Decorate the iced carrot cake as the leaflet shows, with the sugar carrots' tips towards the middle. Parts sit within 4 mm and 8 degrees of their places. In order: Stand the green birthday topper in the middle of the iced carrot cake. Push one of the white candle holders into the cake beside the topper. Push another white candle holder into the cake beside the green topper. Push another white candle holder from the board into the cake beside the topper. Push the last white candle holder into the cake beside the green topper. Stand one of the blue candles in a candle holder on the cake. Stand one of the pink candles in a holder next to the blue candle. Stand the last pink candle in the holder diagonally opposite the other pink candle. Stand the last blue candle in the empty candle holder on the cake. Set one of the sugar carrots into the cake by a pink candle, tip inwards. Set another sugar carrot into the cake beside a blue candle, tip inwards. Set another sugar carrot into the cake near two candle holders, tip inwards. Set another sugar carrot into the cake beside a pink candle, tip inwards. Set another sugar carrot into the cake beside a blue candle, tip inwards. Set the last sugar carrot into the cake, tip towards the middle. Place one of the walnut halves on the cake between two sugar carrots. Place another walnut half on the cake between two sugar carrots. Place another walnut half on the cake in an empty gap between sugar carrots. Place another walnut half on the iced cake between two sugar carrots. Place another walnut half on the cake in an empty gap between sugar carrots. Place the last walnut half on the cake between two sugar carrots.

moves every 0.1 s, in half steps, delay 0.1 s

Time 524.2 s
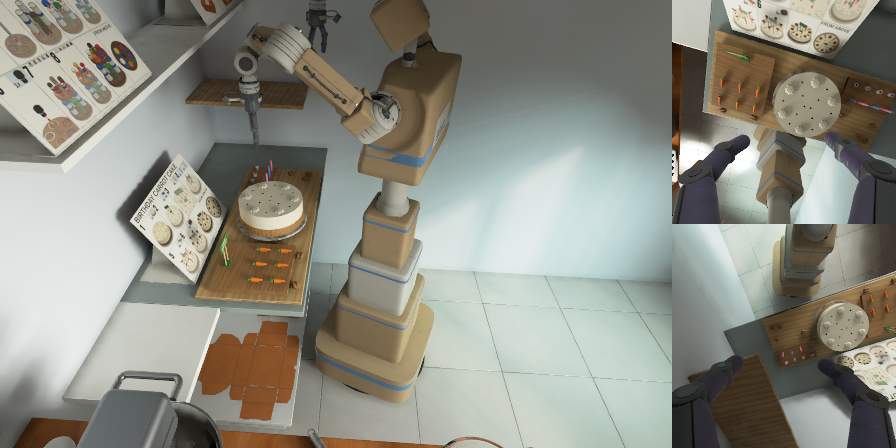C539 R485619647499600500459500409079t500448646i500544647e548563643 L437661557501600500470500595079t500552646i500456647e471580514

Rt500508500i500488500 L460598426501440501500t500492500i500512500e459578450
Rt500508500i500488500 L461598425499442501500t500492500i500512500
Rt500508500i500494500 L461598425499440501500t500492500i500513500
Rt500512500i500494500 L460596429500440503500t500489500i500511500e477580467
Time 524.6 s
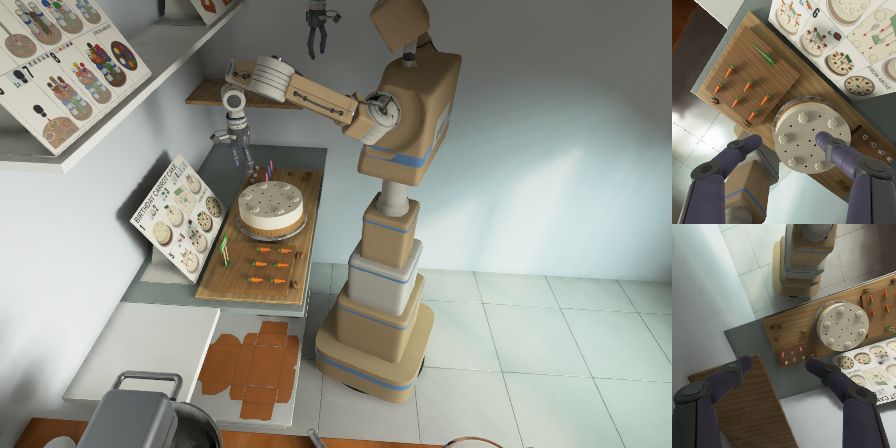C539 R485619647499600500459500409055t500459646i500530647e548563643 L428682542501600500433500574055t500542646i500470647e463595504

Rt500512500i500496500 L459598427500440503500t500488500i500506500e479588469
Rt500512500 L460596426500442503500t500487500i500504500e483586481
Rt500507498i500487496 L460594426500442503500t500493499i500503499e488580486
Rt500504500i500499500 L463590432500446503500t500493497i500513495e490580499
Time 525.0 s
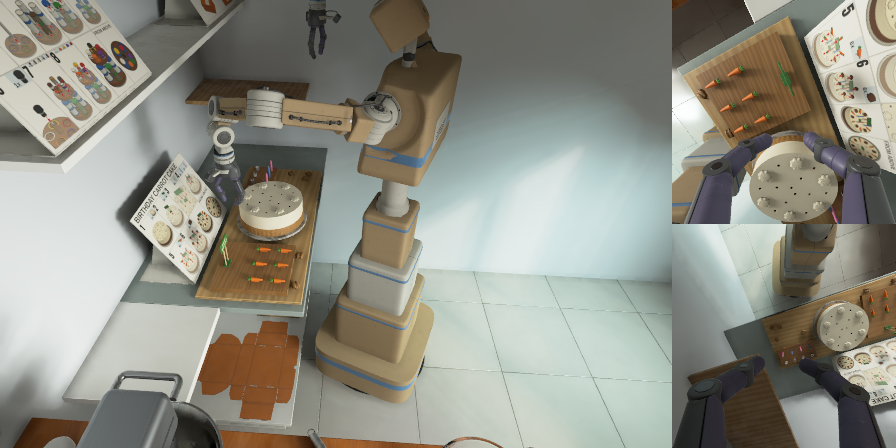C539 R485619647499600500459500409032t500474646i500523647e548563644 L417706524501600500406501534029t500526646i500480647e459615496

L468578444500454503500t500495500i500500499
L479560467500470503500t500493499i500508498
L493542487500486503500t500488496i500515494
L500522500t500500501i500495502
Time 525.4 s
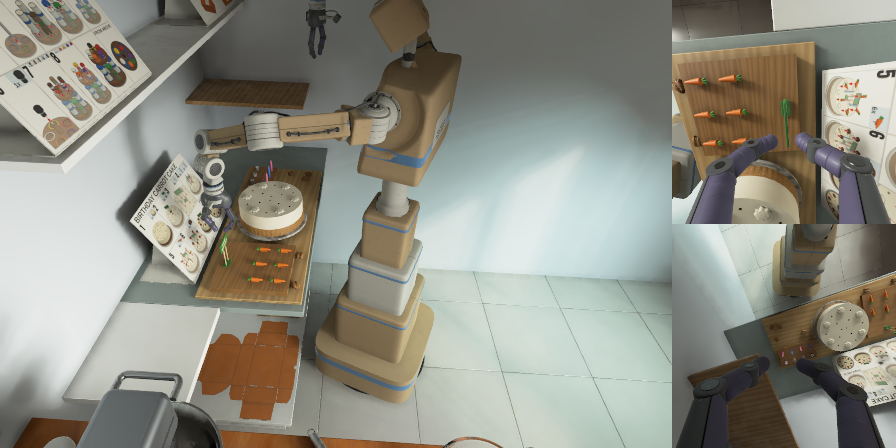C539 R485619647500600500459500409029t500477646i500522647e549563644 L412720514501600500400501508017t500519645i500486645e458625497

Lt500504502
hold
hold
hold
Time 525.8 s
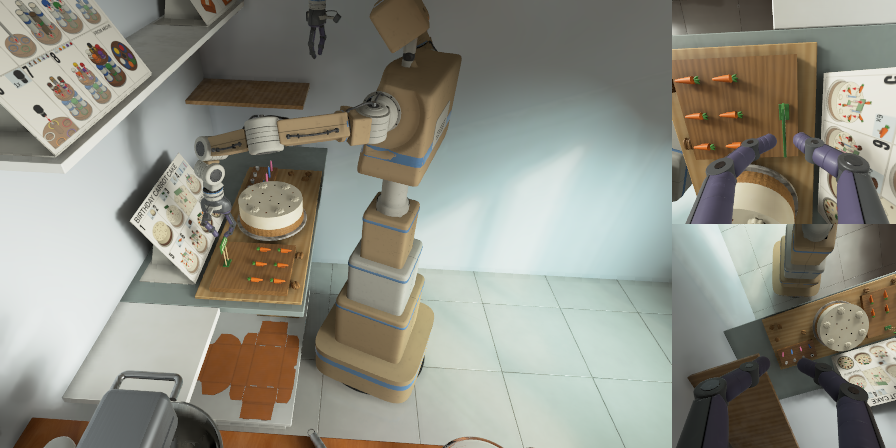C539 R485619647500600500459500409029t500477646i500522647e548563643 L411724514500600500400500506019t500519646i500483646e457627498

hold
R507498501 L506494503
R509498503 L506492503
R509498503 L506492503
hold
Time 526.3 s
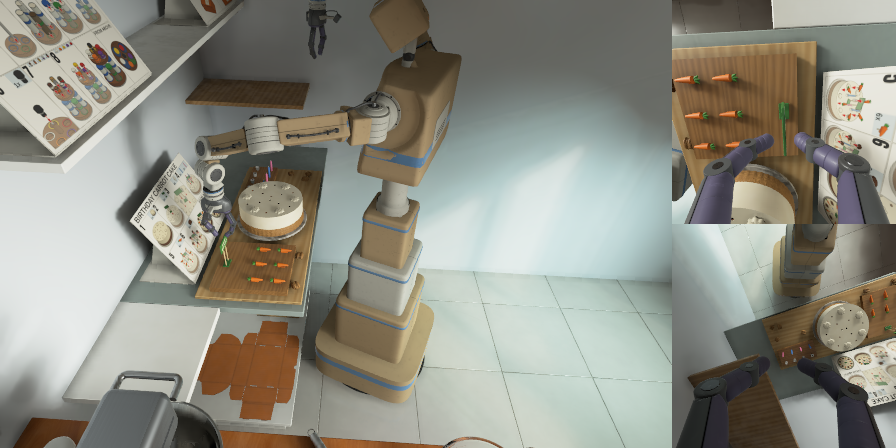C539 R485619647500600500459500409029t500477646i500522647e549563644 L411723514500600500400500506022t500519646i500481647e457627497

hold
L504498501t500499500i500501500
L506510503t500498500i500504499
L504526504t500494498i500510497
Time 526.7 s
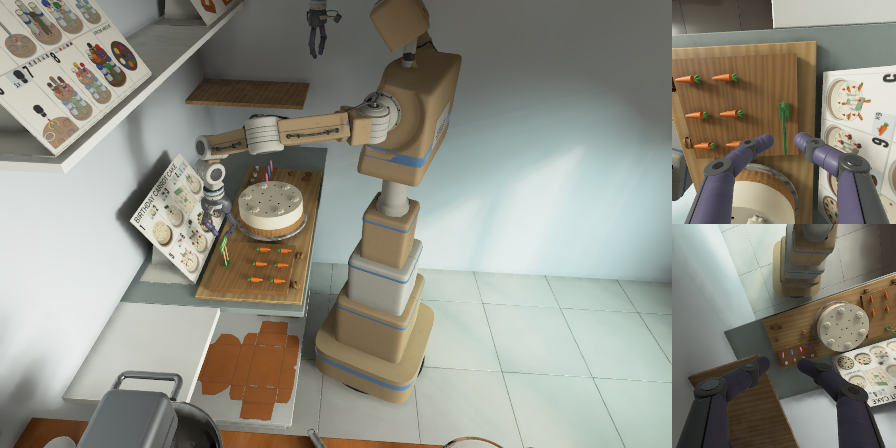C539 R486619647500600500459500409029t500477646i500522647e549563644 L411723514500600500400500506021t500519646i500482647e457627497

L503538506t500498499i500504499
L506542506t500501500i500499500
L506538503499500501500t500498500i500502500
L504528501t500502501i500498501
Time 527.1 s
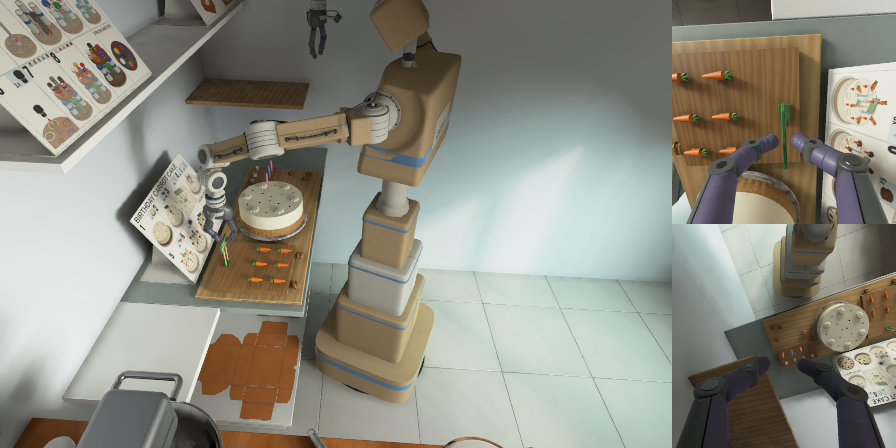C539 R485619647500600500459500409029t500477646i500522647e549563644 L412732515500600500400500506014t500517645i500486645e457632500

L504514501t500497499i500505499
L504502501500500500500t500501501i500497501
L504496501
Lt500497501i500502501
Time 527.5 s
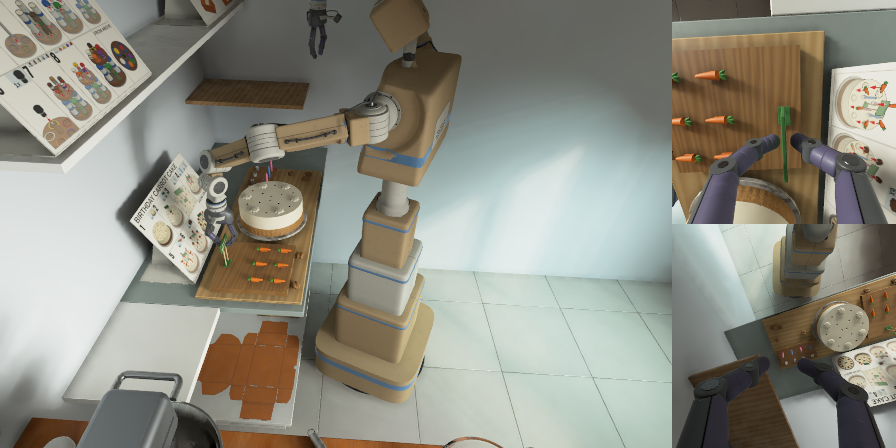C539 R486619647500600500459500409029t500477646i500522647e549563644 L411735515500600500400500506012t500516645i500487646e457635502

hold
Lt500495500
Lt500495500i500505500
Lt500495500i500504500
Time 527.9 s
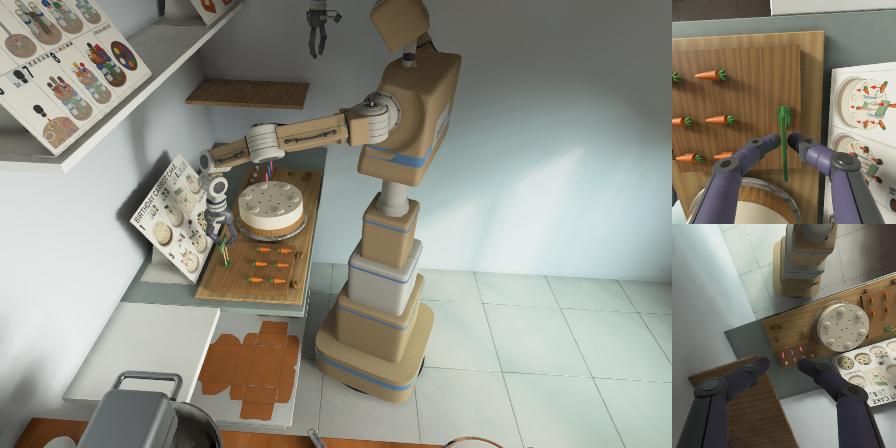C539 R486619647500600500459500409029t500477646i500522647e549563644 L411735515500600500400500506005t500511646i500490646e457635502

Lt500495500i500505500
Lt500498498i500504498
Lt500493496i500511494
Lt500489494i500518491
Lt500488494i500518491
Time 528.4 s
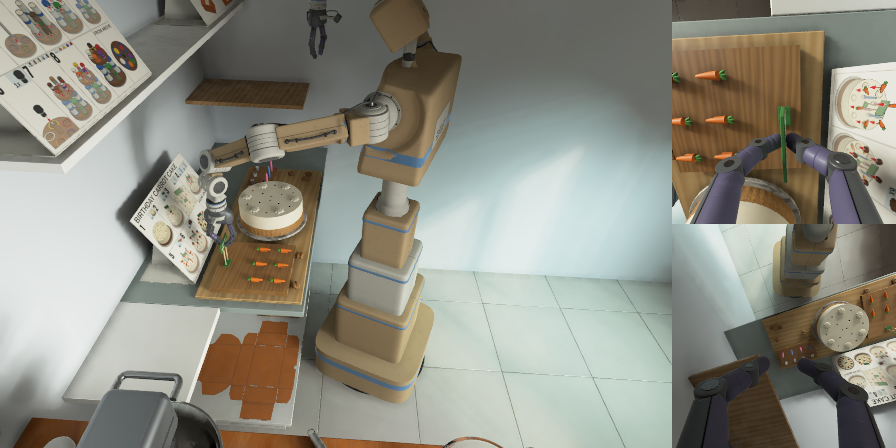C539 R486619647500600500459500409029t500477646i500522647e549563644 L411735515500600500400500506000t500508645i500493646e457635502

Lt500488494
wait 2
L504476501
L507456504
L513438518
L522432538
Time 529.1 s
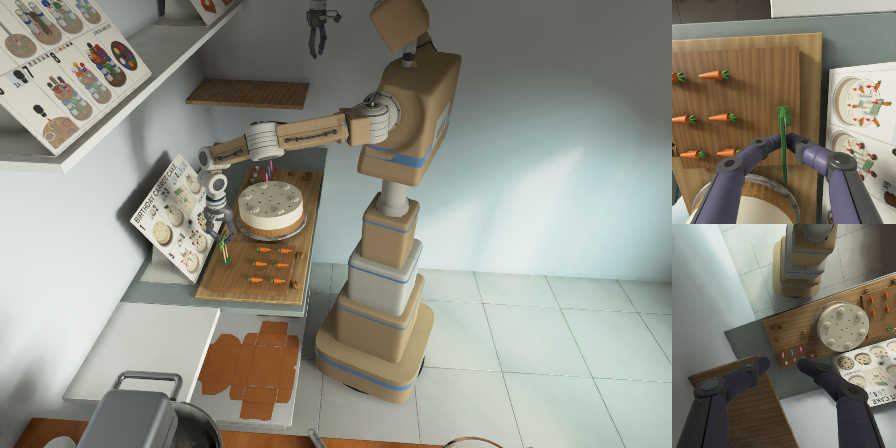C539 R485619647500600500459500409029t500477646i500522647e549563644 L411731515500600500400500506000t500508645i500493646e457632500

L531422563
L540416580
L545412589
L546414591e495448537
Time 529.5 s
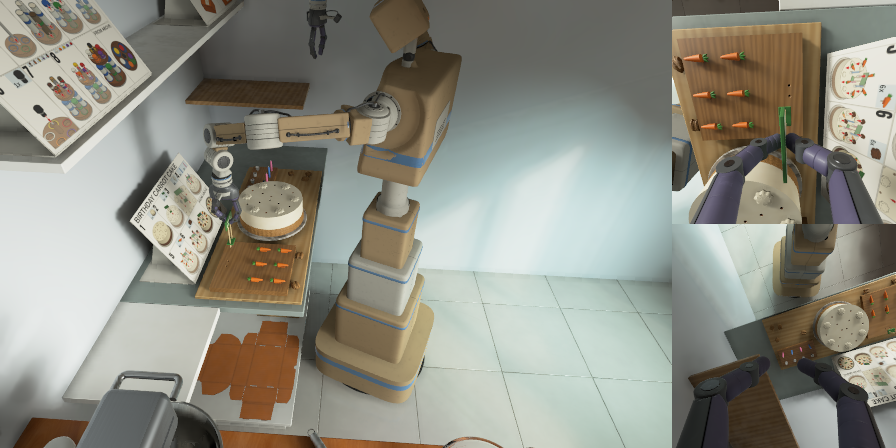C539 R486619647500600500459500409029t500477646i500522647e549563644 L417716527499600500400499506000t500508645i500493646e457623498

L546414597e495444548
L546422599e497440564
L545446606e498454578
L544472616e496476591
